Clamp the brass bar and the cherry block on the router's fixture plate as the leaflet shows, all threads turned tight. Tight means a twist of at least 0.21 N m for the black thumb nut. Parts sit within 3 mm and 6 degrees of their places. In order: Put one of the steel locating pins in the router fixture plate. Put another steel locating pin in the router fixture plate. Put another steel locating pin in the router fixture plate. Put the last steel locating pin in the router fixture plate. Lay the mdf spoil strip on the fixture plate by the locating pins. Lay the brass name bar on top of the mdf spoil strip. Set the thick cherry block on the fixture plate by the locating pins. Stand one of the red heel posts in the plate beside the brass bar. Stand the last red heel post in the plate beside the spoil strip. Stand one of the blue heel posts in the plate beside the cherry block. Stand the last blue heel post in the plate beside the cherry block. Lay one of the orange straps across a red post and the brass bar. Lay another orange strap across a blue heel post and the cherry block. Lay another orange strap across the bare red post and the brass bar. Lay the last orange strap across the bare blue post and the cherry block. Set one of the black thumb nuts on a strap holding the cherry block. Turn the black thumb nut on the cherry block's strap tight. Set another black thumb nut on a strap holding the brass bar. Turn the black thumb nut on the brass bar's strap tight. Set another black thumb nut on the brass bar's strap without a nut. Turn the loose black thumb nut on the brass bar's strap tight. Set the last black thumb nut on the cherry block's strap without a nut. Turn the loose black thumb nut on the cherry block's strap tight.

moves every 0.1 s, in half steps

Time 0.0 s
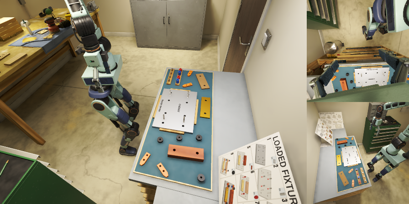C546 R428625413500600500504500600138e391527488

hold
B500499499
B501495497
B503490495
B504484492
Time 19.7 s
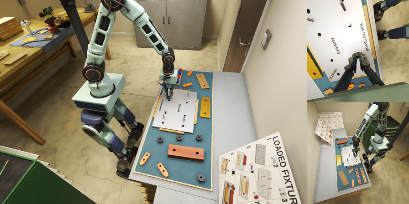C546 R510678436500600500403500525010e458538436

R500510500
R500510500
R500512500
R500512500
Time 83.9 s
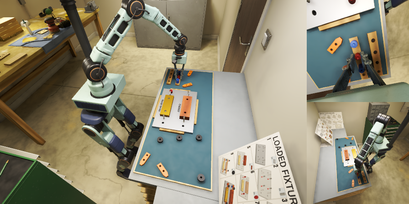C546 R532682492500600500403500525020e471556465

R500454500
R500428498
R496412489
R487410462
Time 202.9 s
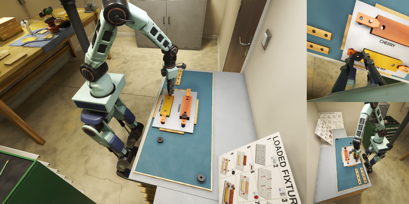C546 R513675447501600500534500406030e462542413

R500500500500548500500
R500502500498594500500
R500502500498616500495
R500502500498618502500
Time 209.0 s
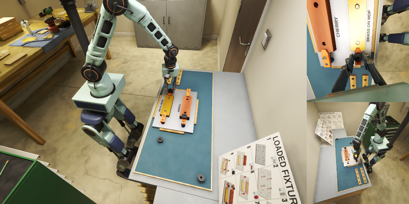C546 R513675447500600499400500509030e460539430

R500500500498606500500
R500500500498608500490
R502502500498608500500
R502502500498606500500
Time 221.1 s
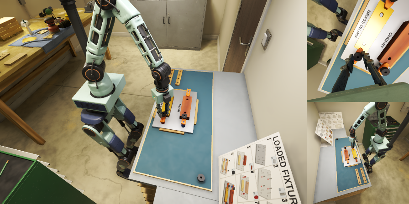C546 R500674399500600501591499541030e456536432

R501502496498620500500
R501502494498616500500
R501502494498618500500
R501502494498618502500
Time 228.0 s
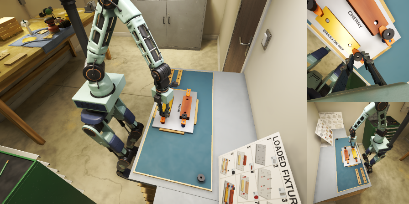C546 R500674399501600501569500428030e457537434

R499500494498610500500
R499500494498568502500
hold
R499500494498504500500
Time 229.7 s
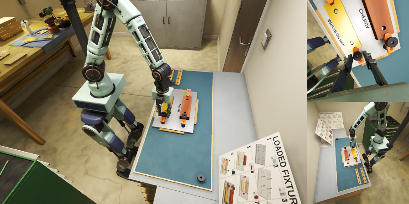C546 R500674398500600500595500469040e456537432

R498500502502382500500
R500500500502382500500
R502500500502384500500
R500500500500382500500
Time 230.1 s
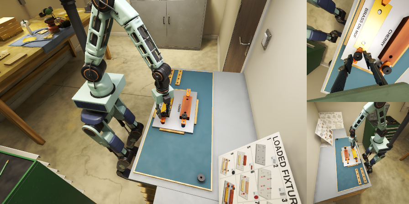C546 R500674398500600501583500555040e454536425

R500500500500382500500
R500500502502384500500
R500500502502382500500
R500500500500382500500
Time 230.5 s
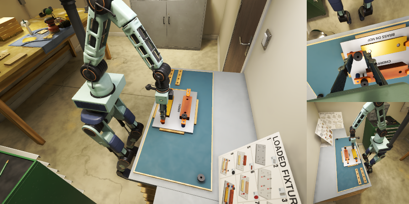C546 R500674398500600500509500600040e452535420

R498500500500384500500
R500500500502384500500
R500500500502382500500
R500500500500384500500
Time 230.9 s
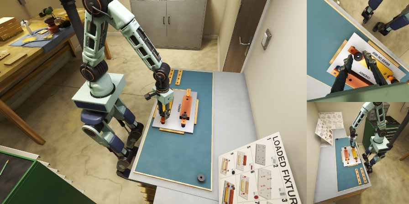C546 R500674398499600500429500570040e450535414

R500500502500384500500e493500483
R500500502502384500500
R500500500502384500500
R500500500502382498500
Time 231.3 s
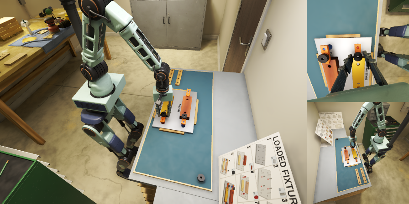C546 R500674398500600499401500489040e448535409

R500500502502382498500
R500500500500382498500
R500500500500384498500
R500500500500382500500
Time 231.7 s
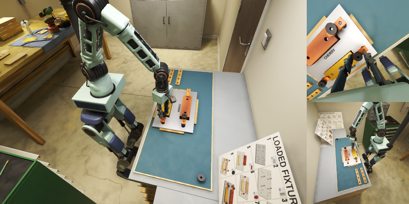C546 R500674398501600499446500416040e445536403

R500500500502392500486
R500500502502434500500e488508468
R500500500500488498500e490506477
R500500500500548500500
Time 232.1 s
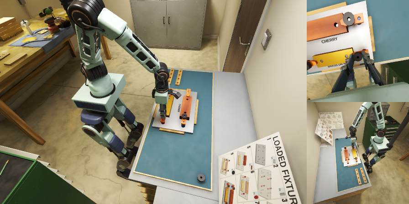C546 R500674398501600499477500403030e443538397

R500500502500594502500
R500500502500616502500
R500500502500620500495
R500500502498620502500
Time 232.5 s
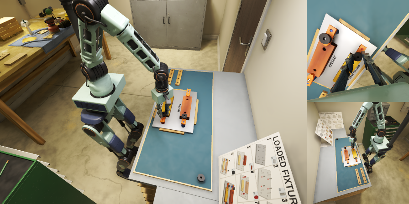C546 R500674398500600499411500454030e445536403

R500502502498616502500
R500502502500616502500
R500502502500618502500
R500502502498620502500
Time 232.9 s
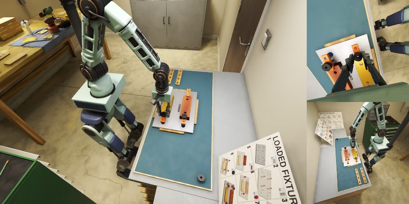C546 R500674398500600500408500539030e447535409

R500502502498618502500
R500502500500620502500
R500502500500618502500
R500502500500618502500
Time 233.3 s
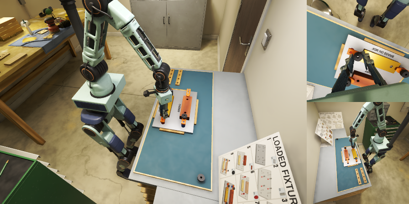C546 R500674398500600500471500596030e450535415

R500502500500618502500
R500502500500618500500
R502502498500618500500
R502502498500618502500
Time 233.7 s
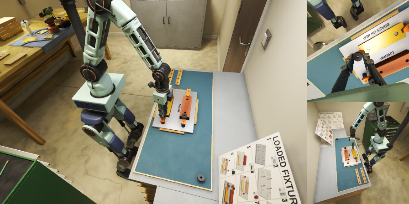C546 R500674399500600501557500582030e452535420

R502502498498616502500
R500502498498618500500
R499502496498618500500
R499500496498616500500
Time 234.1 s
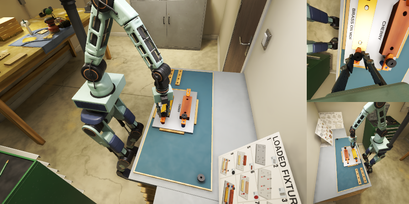C546 R500674399500600501600499508030e454536425

R499500496498616500500
R499500496498618502500
R499500496498618502500
R499500496498618502500
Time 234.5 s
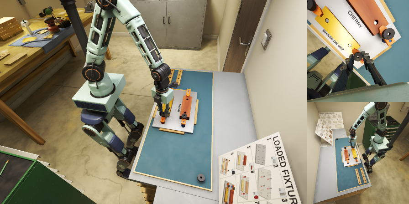C546 R500674399501600501569500428030e456536431

R499500494498610500500
R499500494498568500500
R499500496498524502500
hold
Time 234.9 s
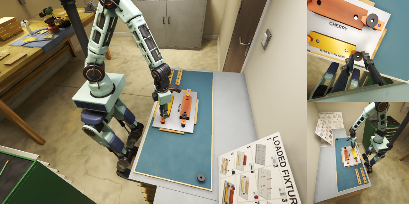C546 R500675399501600501534501406030e458538436

R499500496498500500500
hold
hold
R500500500500500500500
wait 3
R500500498500496500510
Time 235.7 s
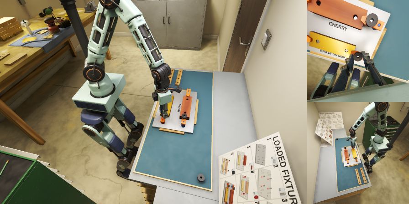C546 R500675399501600501533501406030e458538436

R499500496498486500500
R499500496498450500500
R500500500500412500500
R500500500502390500500
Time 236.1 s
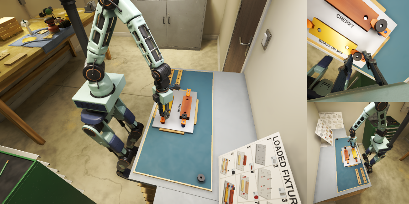C546 R500675398501600500565500424040e457537433

R500500500502384500500
R500500500502384500500
R500500500500384500500
R500500500500382500500
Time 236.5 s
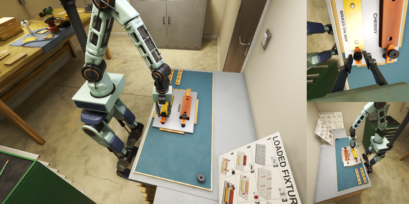C546 R500675398500600500600500503040e454536426

R500500502500384502500
R500500502502384500500
R500500500502384500500
R498500500502384500500
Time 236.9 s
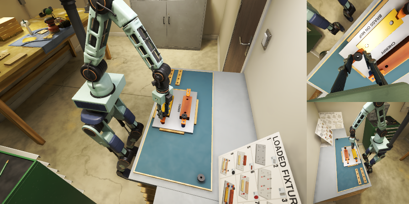C546 R500675398500600500561500579040e452535420

R500500500500382500500
R500500500500382500500
R500500502502382500500
R500500500502382500500
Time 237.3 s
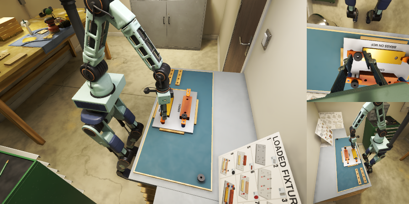C546 R500675398499600500477500597040e450535415

R500500500500384500500
R500500502500382498500
R500500502502382498500
R500500500502386500500
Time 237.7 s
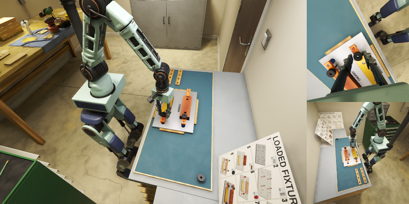C546 R500675398500600499410500543040e448535410

R500500500500384500500
R500500500500384500500
R500500500502384498500e490504477
R500500500502382498500
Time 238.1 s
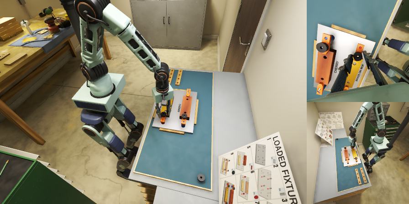C546 R500675398500600499409500458040e446536404

R500500502500380498500
R500500500500382498500
R500500500502392500486
R500500500502434500500e490510467
